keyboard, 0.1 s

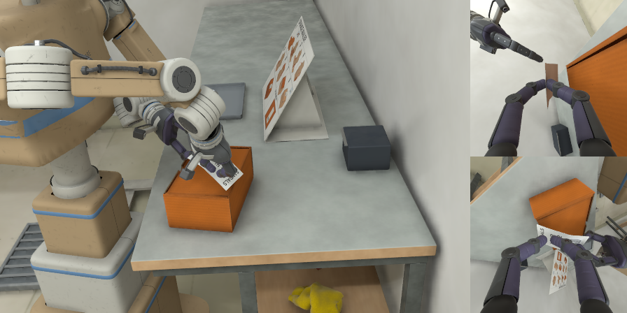R -86 545 905, 1 83 55, -81 -31 49, 4, tips 0 -10 146, 0 10 147. L -130 549 992, 64 29 -71, -26 95 16, 0, tips 0 3 145, 0 -9 146. Base. Camera 726, -4 49 87, 100 8 0

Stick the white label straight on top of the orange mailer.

L> f1
